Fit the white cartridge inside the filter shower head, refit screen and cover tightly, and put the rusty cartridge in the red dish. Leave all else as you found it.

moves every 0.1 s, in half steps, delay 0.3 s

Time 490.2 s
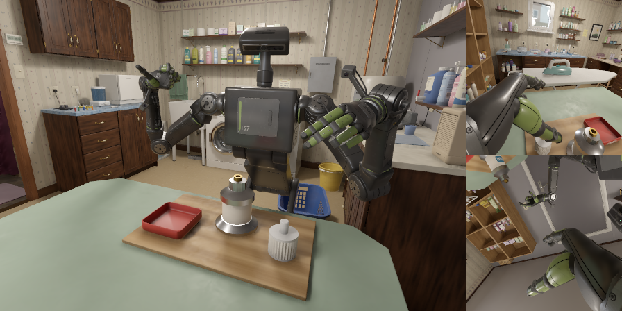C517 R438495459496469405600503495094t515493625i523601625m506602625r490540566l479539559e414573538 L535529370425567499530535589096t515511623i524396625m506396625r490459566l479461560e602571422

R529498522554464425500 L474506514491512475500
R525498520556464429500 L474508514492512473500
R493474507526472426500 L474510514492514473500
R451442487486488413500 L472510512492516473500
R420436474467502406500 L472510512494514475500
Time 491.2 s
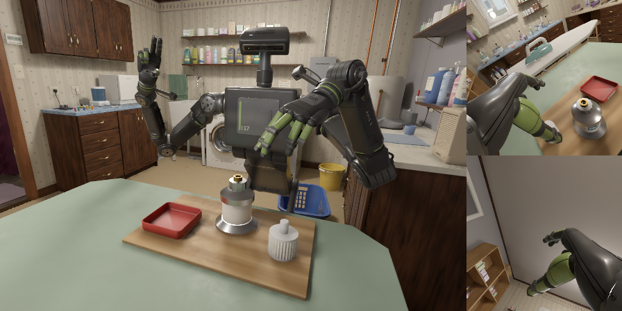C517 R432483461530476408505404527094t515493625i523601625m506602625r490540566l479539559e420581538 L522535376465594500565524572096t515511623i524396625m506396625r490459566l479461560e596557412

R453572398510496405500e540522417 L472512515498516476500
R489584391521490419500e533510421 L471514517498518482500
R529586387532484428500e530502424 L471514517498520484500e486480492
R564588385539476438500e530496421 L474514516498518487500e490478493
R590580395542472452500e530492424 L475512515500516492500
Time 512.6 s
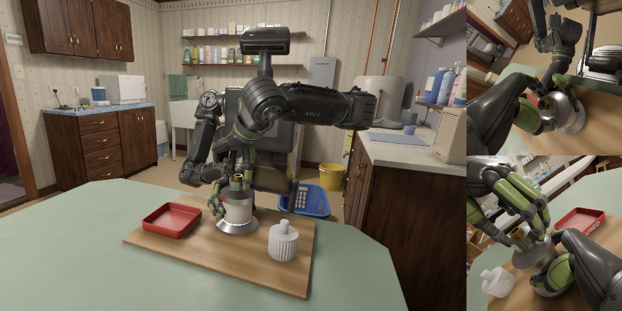C517 R502576387532540414406500465063t517509624i524586626m507588625r490543556l478542551e459592481 L502557387499600500534501406052t515487624i523420626m507420626r490460566l479461560e565517405

hold
L501498501
Rt504557479
Lt500495500i500505500m500505500
Lm500506500
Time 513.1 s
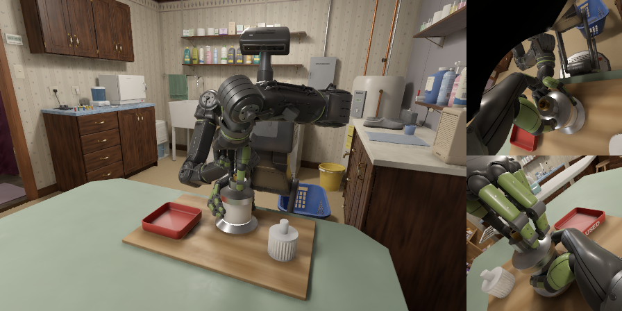C517 R502576387532540414406500465063t517509624i524586626m507588625r490543556l478542551e459592481 L502557387500600500515500401052t515487624i523420626m507420626r490460566l479461560e559516407

Lt500495500i500506500m500506500
Lt500496500i500506500m500506500
Lt500496500i500507500m500506500
Lt500499500i500504500m500506500
Lt500496499i500504499m500502499
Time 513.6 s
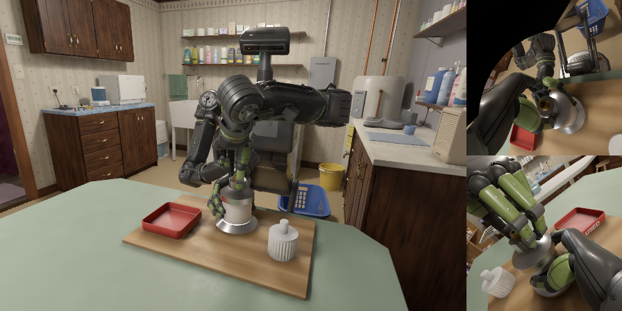C517 R502576387532540414406500465063t516509624i524586626m507588625r490543556l478542551e459592481 L502557387500600500515500401041t515482625i523426626m507426626r490460566l479461560e559516407

Lt501485497i499509498m499506497r500500498l500499498
Lt502474493i499514496m499511495r500500497l500500497
Lt502471492i498516496m499513495r500500497l501500497
L500498503500498500500t503471491i498517495m500514495r500500497l501500497
L500498503500476500500r500500497
L500498503500448500500r500500497l500500498
L502498504499424501500r500500497l500500498
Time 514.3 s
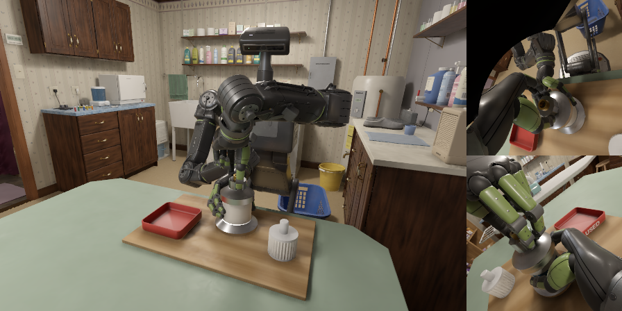C517 R502576387532540414406500465063t516509624i524586626m507588625r490543556l478542551e459592481 L502557387500600500515500401034t515479624i524429626m506430625r490460563l479461557e559516407

L502498504499406501500e607496491
L502500504499398501500r500499497l500499498
L500500503499396501500e601480509
L500500503499396501500
L502500504499400501500t506471492r499499499l500499499e567452522
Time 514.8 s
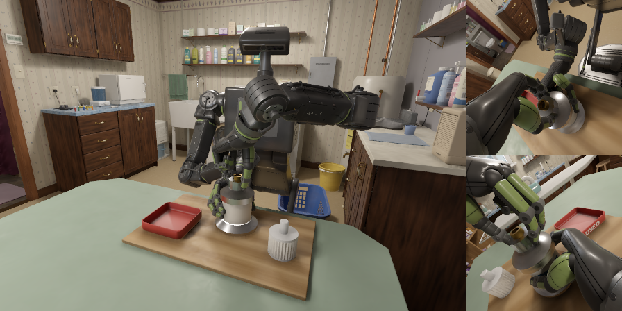C517 R502576387532540414406500465063t516509624i524586626m507588625r490543556l478542551e459592482 L502557387501600500571499430034t513479624i524430625m507430625r491460559l479461554e582515405

L502500504499410501500e543440524
L500500503499420501500
L500500503500424500500t507471492r500499499l500499499e502432524
L502500504500426500500
L502500504499424499500
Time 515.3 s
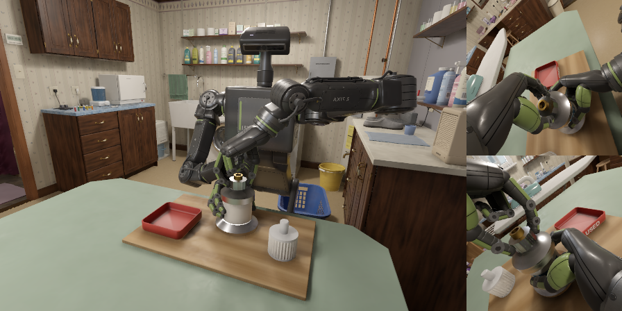C517 R502576387532540414406500465063t516509624i524586626m507588625r490543556l478542551e459592482 L502557387500600500599500513034t513479624i524430625m507430625r490459557l478459552e598502410

L500500503499422499500e469476504
L500500503499414499500
L500500503497402500500
L500498503496396499500
L499498501497396497500
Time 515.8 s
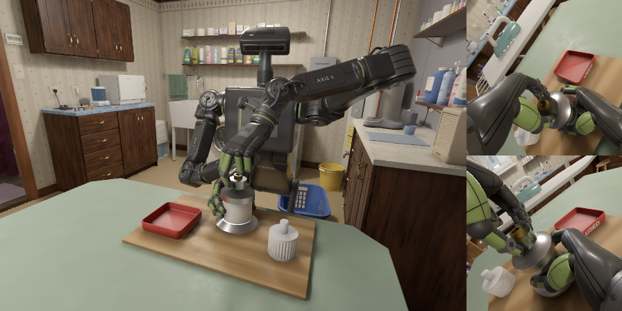C517 R502576387532540414406500465063t516509624i524585625m507588625r490543556l478542551e459592481 L502557387499600501566499575034t514479624i524430625m507430625r490458556l478458551e591491413

L499498501497394497500
L499496501497394500500e397494513
L499496501497394500500t506471491r500499500
L500496500497394497500
L499496501497394497500e415526511
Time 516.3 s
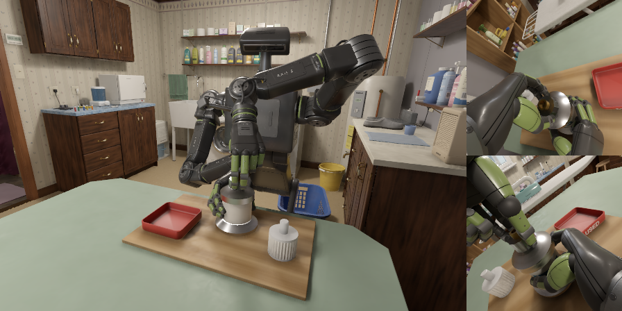C517 R502576387532540414406500465063t516509624i524586625m507588625r490543556l478542551e459592481 L502557387499600501475499597034t515479624i524430625m507430625r490458556l478458551e567486416

L501496501499396499500
L500496503499396499500
L501494501499406499500
L501494501499444499500
L501496501499480499500
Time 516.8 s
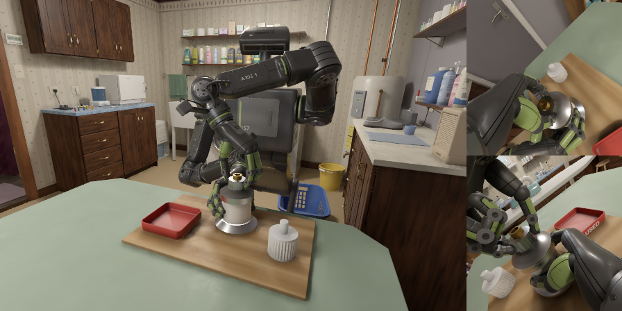C517 R501576387532540414406500465063t516509624i524586626m507588625r490543556l478542551e459591481 L502557387499600501409499541034t515479624i524430625m507431625r490457556l478458551e550491417

hold
hold
L500494500500502497500t504479495i498512497m499509497
L500496500500504497500t501494499i499504499m500503499
L501496501499510499500t500501500i500499500m500499500
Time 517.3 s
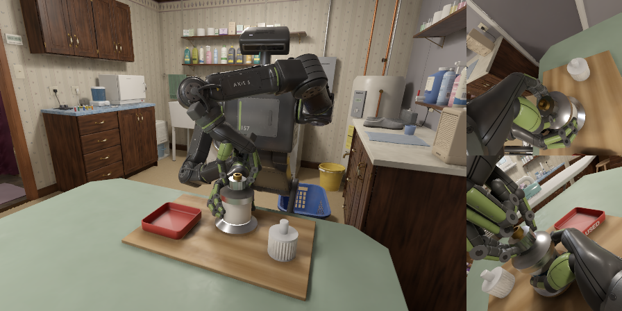C517 R502576387532540414406500465063t516509624i524586626m507588625r490543556l478542551e459591481 L502557388499600500400499497034t516479624i524430625m507431625r490457556l478458551e544497417

L501496501500522500500t500503500i500497500m501497500
L500496500501556499500t500505500i500495500m500495500
L500496500501590499500t499508500i500491500m500490500r500501502l500501501
L500496503501606499500t499505500i500494500r500502506l501502505
L503498503501608499500t499502500m500496500r500501504l500502504
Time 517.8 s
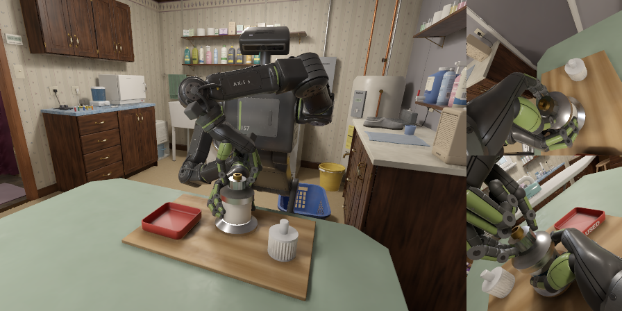C517 R502576387532540414406500465063t516509624i524586626m507588625r490543556l478542551e459591481 L502557387499600500400499506038t516481624i524428626m506428625r490457556l478458551e545496417

L501498501500608500500t500499500l501501506
L500498503500606500500m500501500r500502504
L502500504501606499500l501501504
L500500503501608499500l500500502
L500500503501608499500r500500502l500500501e599522491
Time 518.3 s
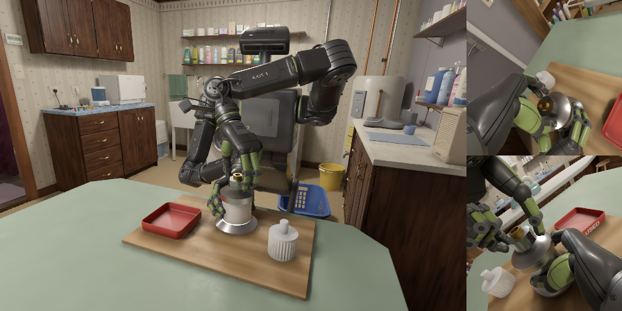C517 R502576387532540414406500465063t516509624i524586626m507588625r490543556l478542551e459591481 L502557387500600500447500585053t515487624i524420626m506419625r490459561l478460556e562489415

L500500503501604499500
L500498503501596501500r500499501
L501500501501590501500
L501500501501582499500e542536496
L500500500501576499500
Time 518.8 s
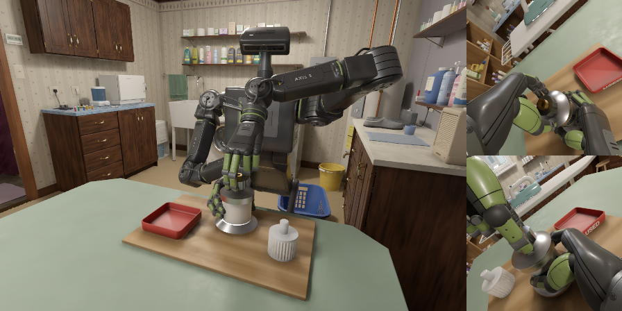C517 R502576387532540414406500465063t516509624i524586625m507588625r490543556l478542551e459592481 L502557387501600500545500589052t515486624i524420626m506420625r490461565l479461560e588493411

L499498501501576501500e508534491
L499500501501578501500
L499498501500580500500
L500498503501584499500
L499498504500594497500e446538482
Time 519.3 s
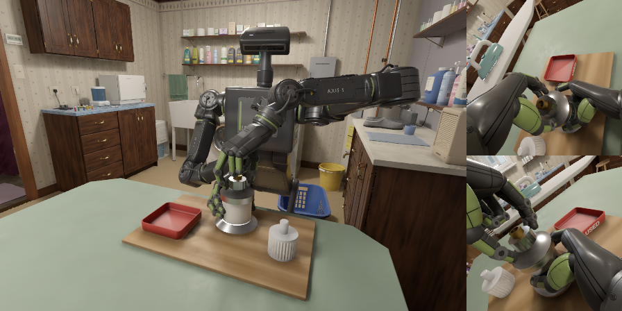C517 R502576387532540414406500465063t516509624i524586625m507588625r490543556l478542551e459592481 L502557387500600500595500532052t515486624i524420626m506420625r490460566l479461560e599503410

L497498503500604500500
L497498503500608500500
L499498501500608500500e387510495
L499496501499608499500
L500496503499602499500
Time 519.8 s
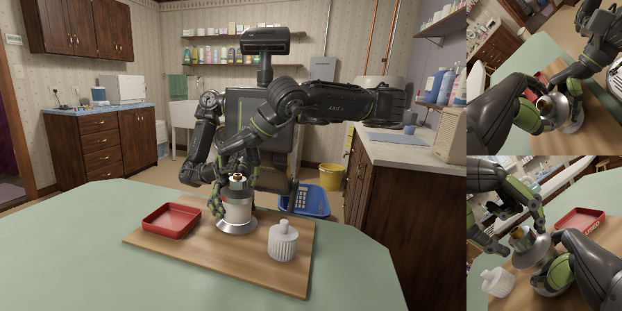C517 R502576387532540414406500465063t516509624i524586625m507588625r490543556l478542551e459592481 L502557387500600500586500450052t515486624i524420626m506420625r490460566l479461560e587515405

L502498504500562497500
hold
L503498500497504497500
Rt506557479i496466492
hold
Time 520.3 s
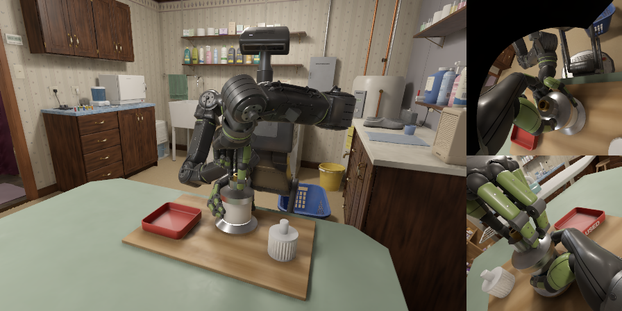C517 R502576387532540414406500465063t516509624i524586626m507588625r490543556l478542551e459591481 L502557387499600501515501401052t515486624i524420626m506420625r490460566l479461560e559517407

Lt500495500i500505500m500505500
hold
Lt500495500i500505500m500505500
Lt500496500i500506500m500505500
Lt500496500i500506500m500505500
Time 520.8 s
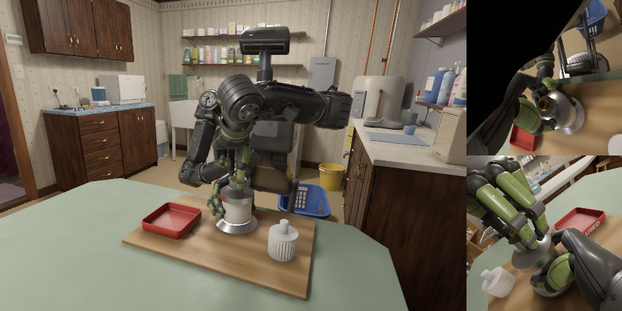C517 R502576387532540414406500465063t516509624i523586625m507588625r490543556l478542551e459591481 L502557387500600500514500401049t515485624i524421626m506421625r490460566l479461560e559517407

Lt500501500i500506500m500505500
Lt500496499i499503499m500502499
Lt501484497i499508498m500506498r500500498l500500498
Lt502473493i498512497m500511496r500500497
Lt502471492i498514496m499513495r500500497l501500497
L500496503500496500500t502471492i498516496m499514495r500500497
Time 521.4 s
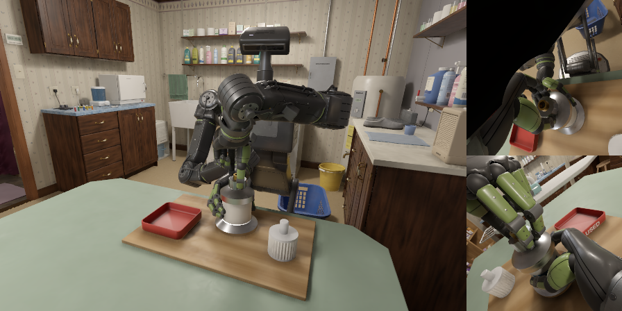C517 R502576387532540414406499465063t516509624i523586625m507588625r490543556l478542551e459591481 L502557387500600500515500401037t515480624i524429626m506429625r490460565l479461559e559517407

L499498504500474500500t501479495i499512497m500511497r500500497l501499498e527496495
L499498504499446501500t502480495m500510497r500500497l500500498
L500498503499420501500t502477494i498512497m500511496r500500497l500500498
L500500503499404501500t503474493i497514497m499513496l500500498e610500494
L500500503499398501500t503473492m499514495r500499498l500499498
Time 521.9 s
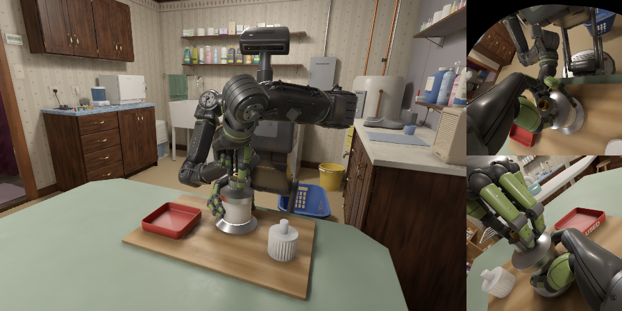C517 R502576387532540414406499465063t516509624i523586625m507588625r490543556l478542551e459592481 L502557387501600500528500404035t515479624i525430625m507429625r490460561l479460556e561516406

L499500501500396503500t504471491i498515496l500499498e598482510
L500500500500398503500r499499498l500499498
L500500500499400501500r499499499e564450522
L499500501499408501500
L500500500499418501500t505472492r500498499l500499499e518438522
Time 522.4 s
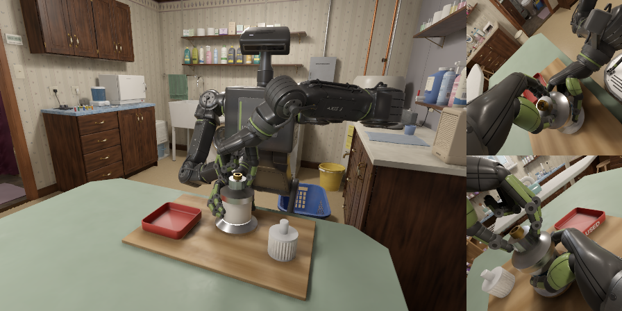C517 R502576387532540414406499465063t516509624i523586625m507588625r490543556l478542551e459591482 L502557387500600500593500464034t514479624i524430626m506429625r491459558l479459552e588514405

L500500500500424500500
Rt505557480i497467493m499469493 L501500501500426500500
L501500501500424500500
L501500501500420500500e468478502
L501500501499412499500
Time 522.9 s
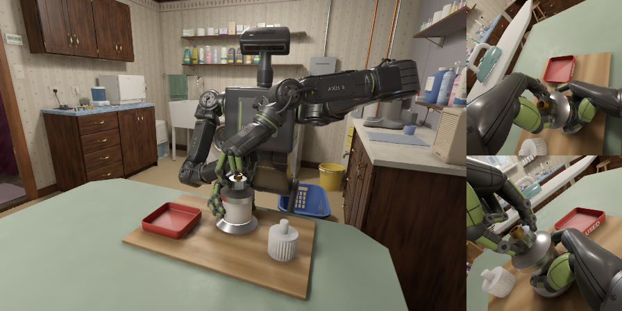C517 R502576387532540414406499465063t516509624i523586625m507587625r490543556l478542551e459592481 L502557387500600500591500541034t515479624i525430626m506429625r490457556l478458551e598499411

L500498500497402500500
L499498501497396500500
L500498500499394501500
L500496500499396501500e400484510
L501496501499396499500
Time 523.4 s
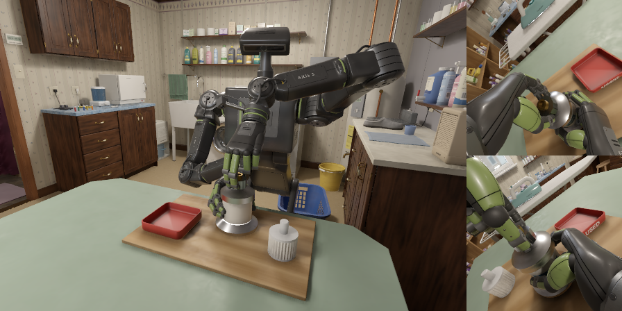C517 R502575387532540414406499465063t516509624i523586625m507587626r490543556l478542551e459592481 L502557387500600500522500598034t515479624i525430626m506429625r490457556l478458551e582489413

L500496503499394499500
L500496503497394500500e411512516
L500496503497398500500e420514518
L500496503497398500500
Rt504557479i498467493 L500496503499396501500
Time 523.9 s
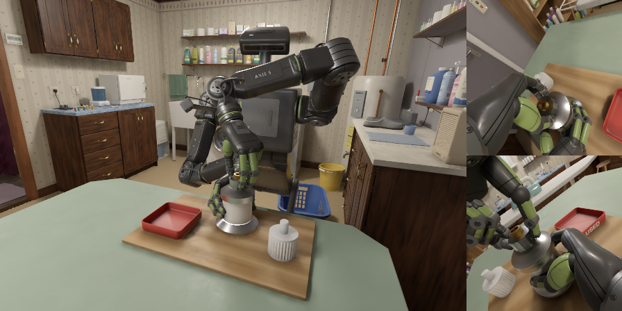C517 R502575387532540414406499465063t516509624i522585625m507587626r490543556l478542551e459591481 L502557387500600501430499571034t515479624i525430626m506429625r490457556l478458551e557489416

L500496503499410501500
L500496503499450499500
hold
hold
Lt504474493i497514496m500513496
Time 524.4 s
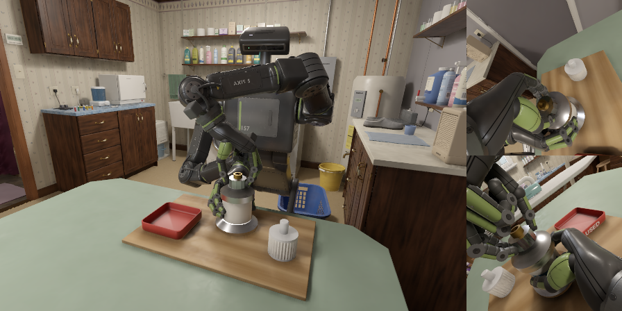C517 R502575387532540414406500465063t516509624i523585625m507587626r490543556l478542551e459591481 L502557387500600500400500498034t515479624i525430626m506429625r490457556l478458551e544498418

L502496504500504500500t502488498i499506499m500506499
L502496504500510500500t500501500i500499500m500499500
L500496503500522500500t499502500i501498500m500498500
L500496503500556500500t499504500i500496500m500496500e523472502
L501498501501590499500t499508500i500491500m500491500r500501502l500501501e543454504
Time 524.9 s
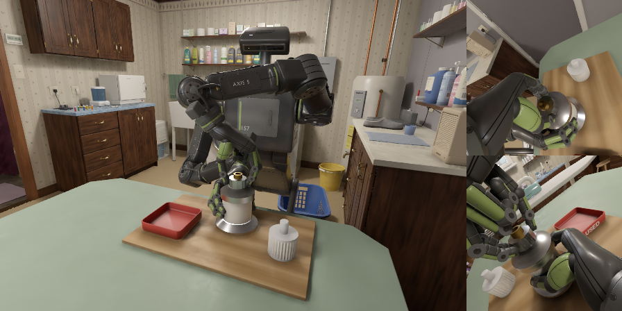C517 R502575387532540414406500465063t515509624i523585625m507587626r490543556l478542551e459592481 L502557388500600500400500500036t516479624i524429626m507429626r490457556l478458551e544497417

L503498500501606499500t500506500i499492500m500493500r500501504l501502505
L501498499501608499500t500503500i499496500m500497500l500502504
L500500500500608500500r500502506l501502504
L500500503500606500500t500499500r500501505l501502503
L500500503501606499500r500501505l501501503
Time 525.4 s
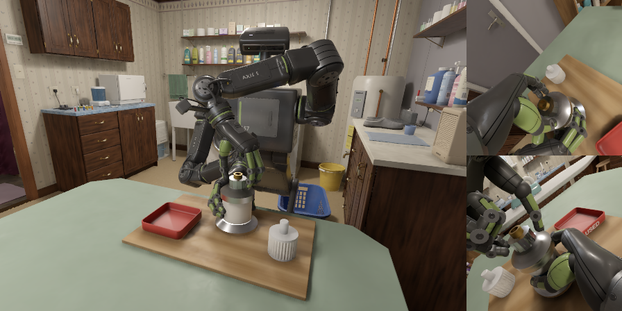C517 R502575387532540414406500465063t515509624i523585625m507587626r490543556l478542551e459592481 L502557388500600500431500572053t515487624i524419626m507420626r490458560l478460555e557488417

L500498503501606499500r500500502
L500500503501606499500r500500502l500500501e600520490
L500500503501606499500r500500501l500500501
L501500501503598500500
L500500500503590500500l500499501e561540494
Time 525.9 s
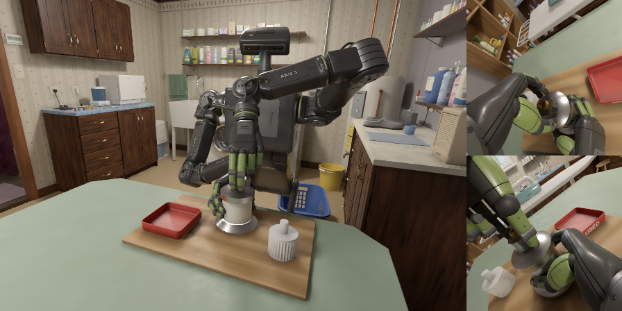C517 R502575387532540414406500465063t515509624i523585625m507587626r490543556l478542551e459592481 L502557388500600500516500599051t515486624i524420626m507420626r490460565l479462558e578488413

L499500499501582501500
L499498501501576501500
L499500501500576500500e512538490
L499500501500576500500
L499498501501578499500
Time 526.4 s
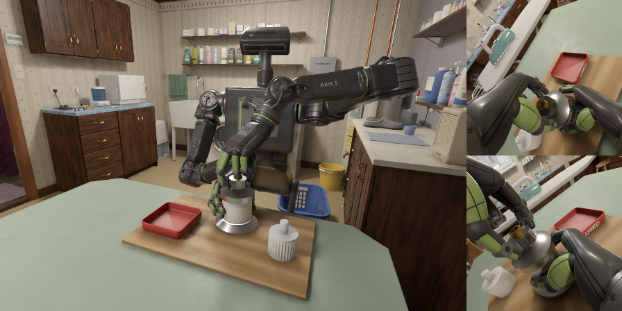C517 R502575387532540414406500465063t515509624i523585625m507587626r490543556l478542551e459592481 L502557388500600500589500545051t515486624i524420626m507420626r490460566l478461560e598500411

L500498500501582499500
L499498501500592500500e447540481
L499498501500602500500
L497498503500608500500
L497498503500610500500e385510494
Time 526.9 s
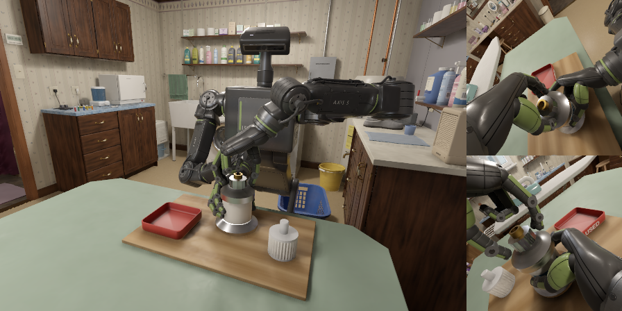C517 R502575387532540414406500465063t515509624i523585625m507587626r490543556l478542551e459592481 L502557387500600500595500470051t515486624i524420626m507420626r490460566l478461560e592512406

L499498501499608499500
L499496501499602499500
L500498503500568497500
hold
L503498500497504497500
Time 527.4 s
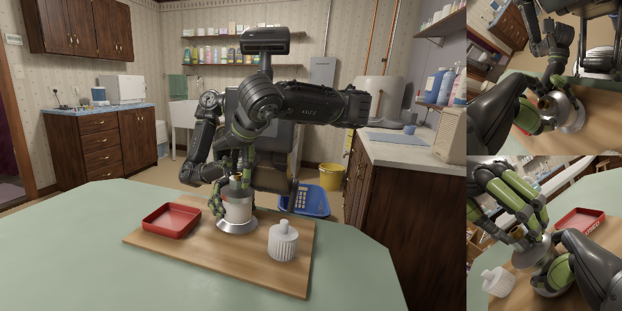C517 R502575387532540414406500465063t515509624i523585625m507587626r490543556l478542551e459592481 L502557387499600501526501403051t515486624i524420626m507420626r490460566l478461560e563516406

hold
L500498503t500495500i500505500m500505500
Lm500506500
Lt500495500i500506500m500506500
Lt500496500i500507500m500506500
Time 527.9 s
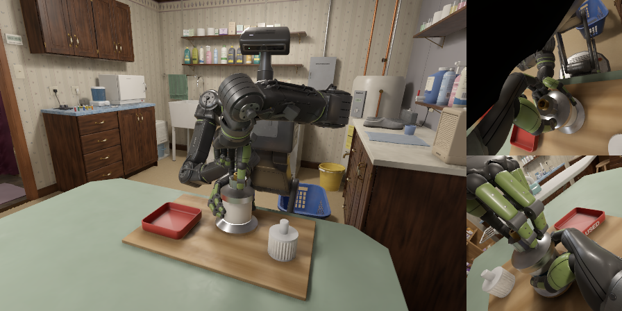C517 R502575387532540414406500465063t515509624i523585625m507587626r490543556l478542551e459592481 L502557387500600500515500401051t515486624i524420626m507421626r490460566l478461560e558516407

Lt500496500i500507500m500506500
Lt499500500i500507500m500501500
Lt500491498i499506498m500505498r500500499l500500499
Lt501480495i499510497m499510496r500500497l501500497
L500498500500498500500t503471491i498514495m499514494
L501498501500476500500t503472492i498515496r500500497l501499497
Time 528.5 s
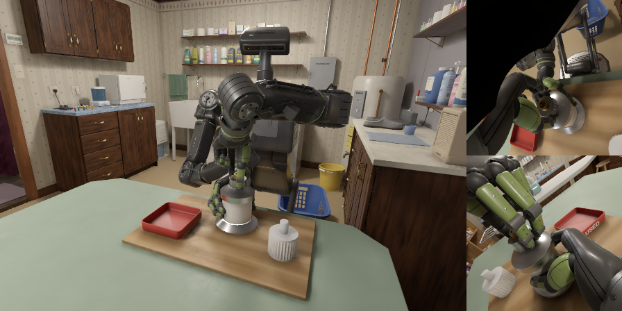C517 R502575387532540414406500465063t515509624i523585625m507587626r490543556l478542551e459592481 L502557387500600500515500401037t515481625i524429626m507429626r490460566l478461559e559516407

L502498504499448501500t503472492i498516496m500515495r500500497e565500487
L502498504499424501500r500500497l500500498
L500498503499406501500r500500497l500500498e606496492
L501498501499400501500
L500500503499398501500r500499497l500499498e602480511
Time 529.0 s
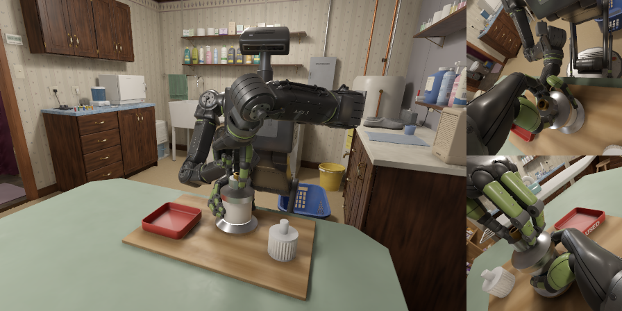C517 R502575387532540414406500465063t515509624i523585625m507587626r490543556l478542551e459592481 L502557387500600500548500412034t514479624i524430625m506430625r490460561l479460555e571516405

L500500503499400501500
L500500503500402503500e566458520
L500500503500408503500t506471491r499499498l500499498e546440524
L502500504500420500500
L500500503500424500500
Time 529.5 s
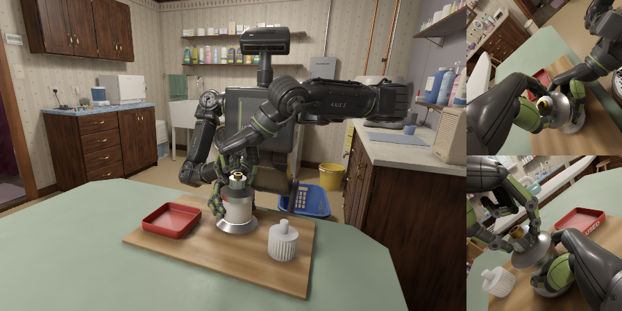C517 R502575387532540414406500465063t515509624i523585625m507587626r490543556l478542551e459592481 L502556387500600500598499478034t513479624i524430625m506430625r490459558l479459553e592512406

L500500503497424500500r500498499e489434523
L500498503497424500500
L500500503499420499500e469468507
L500498503499414499500
L500498503499408499500
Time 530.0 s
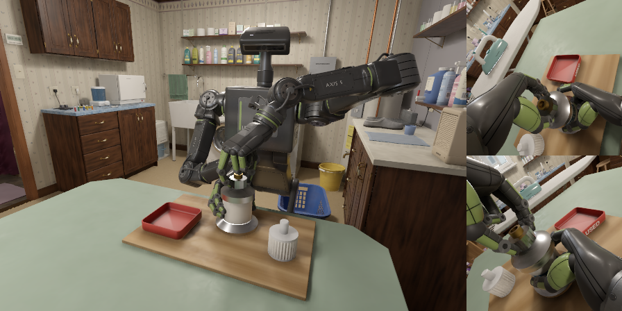C517 R502575387532540414406500465063t515509624i523585625m507587626r490543556l478542551e459592481 L502556387499600500582500557034t514478624i524430626m506429625r490457556l478458551e596492413

L499498501497402500500t506472492i497516496
L499498501497398500500
L499496501499396499500
L499496501497396497500e397490513
L499494501497396497500
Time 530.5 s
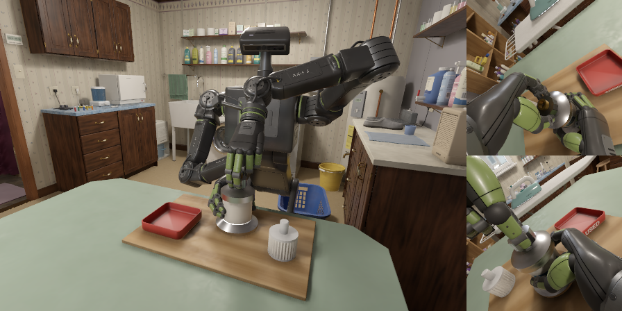C517 R502575387532540414406500465063t515509624i523585625m507587626r490543556l478542551e459592481 L502556388499600501519499598034t515478624i524430626m506430625r490457556l478458551e584487414

L499492501499398499500e410510514
L499492501499398499500e418520514
L500492503499398499500e427530511
L499494504499398499500e438542505
L499494504497414500500t501471491m500513495e456550494
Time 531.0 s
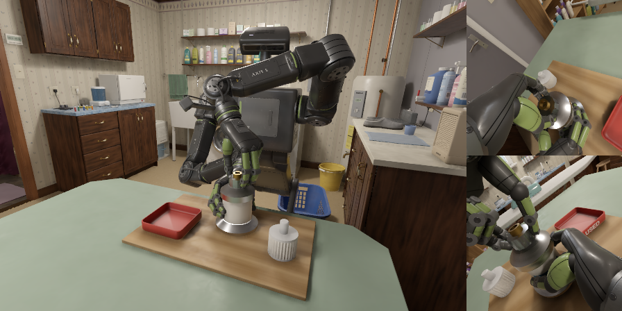C517 R502575387532540414406500465063t515509624i523585625m507587626r490543556l478542551e459591481 L502556388499600501430499571034t518479624i524430626m506431625r490457556l478458551e559486417

L500496503500452500500
hold
L500496503
hold
L500490503
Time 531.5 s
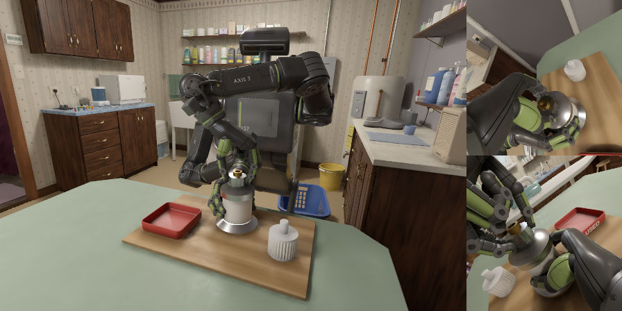C517 R502575387532540414406500465063t515509624i523585625m507587626r490543556l478542551e459592481 L502555388500600501400500508034t517479624i524430626m506431625r490457556l478458551e545496418

L501472501500506500500t500471491
L506458500500514500500e509468511
L514456500499524499500e520452516
L524466501500534500500e534448513
L532480498500548500500e555454505
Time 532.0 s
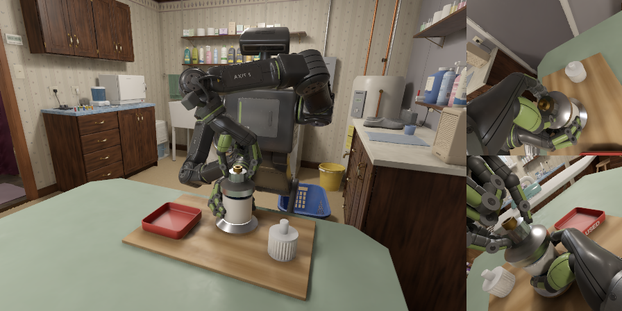C517 R502575387532540414406500465063t515509624i523585625m507587626r490543556l478542551e459592481 L502550388500600501401500513034t516479624i524430626m506430625r490457556l478458551e546492419

L538492497500558500500
L544498497501562499500
L544500497501564499500
L545502499500564500500
L545502499500562500500
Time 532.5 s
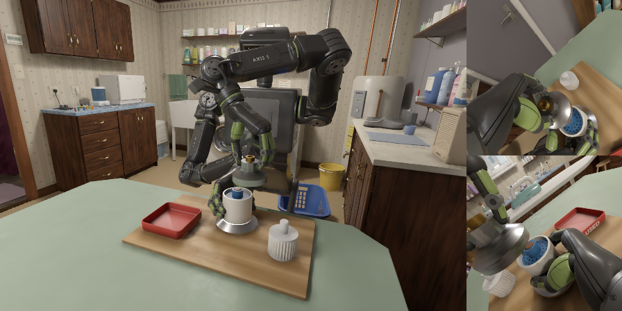C517 R502575387532540414406500465063t515509624i523585625m507587626r490543556l478542551e459592481 L510546387500600500414500552034t516479624i524430626m506430625r490457556l478458551e557483420

L545502499501562499500
Ri499468493m499469491 L545502499501562499500
L545502499500562500500
L544504497500562500500
L538506497501562499500
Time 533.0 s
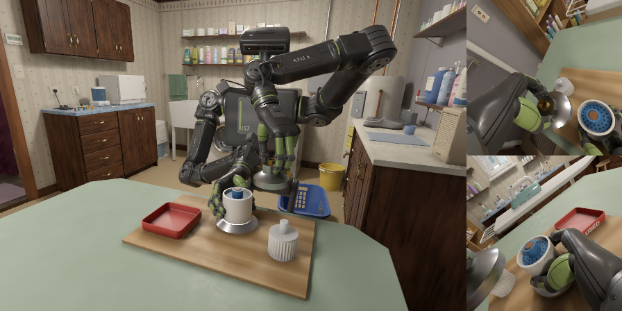C517 R502575387532540414406500465063t515509624i524585625m507587626r490543556l478542551e459592481 L524547386500600500465500593034t516479624i524430626m506430625r490457556l478458551e589481418

L533516500501556499500
L527534501500540500500
L521552501500522500500e538534503
L510566501e512528493
L500572503500502500500e498528484
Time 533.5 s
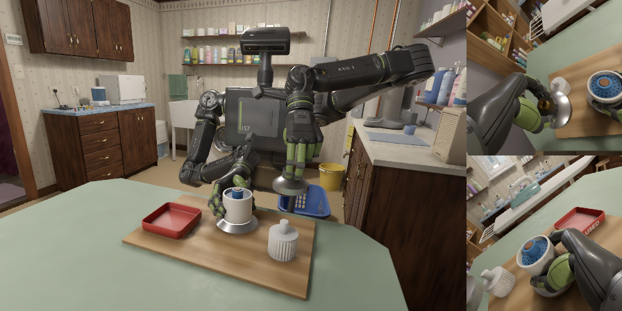C517 R502576387532540414406500465063t516509624i525585625m507587625r490543556l478542551e459592481 L534550385500600500514500599034t516479624i524430626m506430625r490457556l478458551e610489420

L499570501e492528482
L500560503e492524485
L499540504
L500526503
L499520501
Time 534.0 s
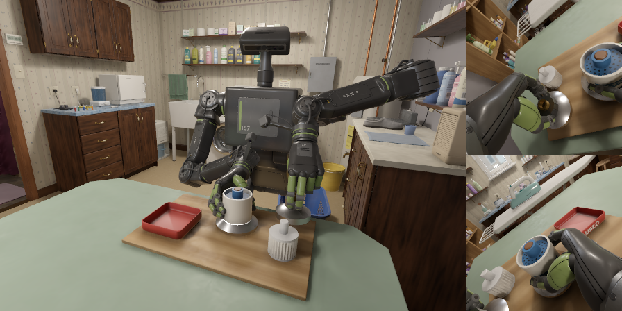C517 R502576387532541414406500465063t516508624i525585625m507587625r490543556l478542551e459592482 L536569384500600500520500598034t516479624i524430626m506430625r490457556l478458551e614498418

L499514501
L499506501t500471491
Rt505558479
hold
hold
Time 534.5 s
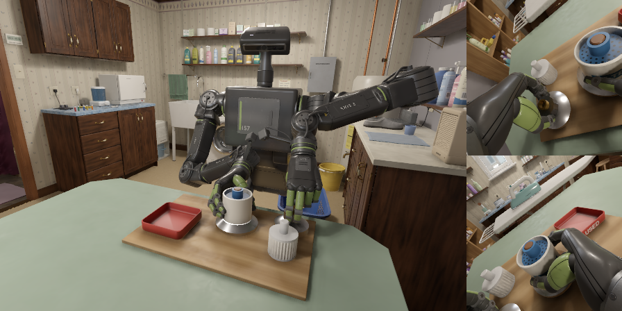C517 R502576387532540414406500465063t516508624i525585625m507587625r490543556l478542551e459591482 L536576384500600500520500598034t515479624i524430626m506430625r490457556l478458551e613502416

Lt502481495i499510497m500509497
Lt501496499i500502499m500502499
Lt501502500i500498500m500499500
Lt501503500i499496500m500497500
Lt500506500i499493500m500494500r500501501l500500501
